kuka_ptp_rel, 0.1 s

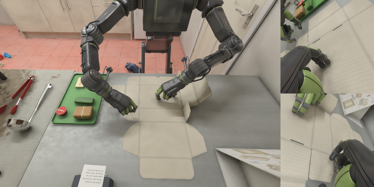R joints 67 39 -69 56 112 -63 -68, 599 -223 26, 5 11 -99, 32 94 12, 35, tips 15 13 111, 15 81 112, 6 44 74, -10 40 66, -22 39 60. L joints 62 22 -69 81 81 -61 -31, 501 -13 16, 0 -1 -100, -16 99 -1, 66, tips 15 -6 124, 24 -87 125, 6 -87 125, -10 -40 66, -21 -39 60. Torso joints 377. Base. Camera 952 -154 588, -63 0 -77, -1 100 1

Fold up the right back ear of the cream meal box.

R: PTP_REL {A1 0.02, A2 -0.11, A3 0.00, A4 -0.22, A5 0.02, A6 -0.06, A7 -0.09}
L: PTP_REL {A1 -0.24, A2 -0.13, A3 -0.07, A4 -0.33, A5 -0.08, A6 0.22, A7 -0.27}
L: GRIP(66.2)
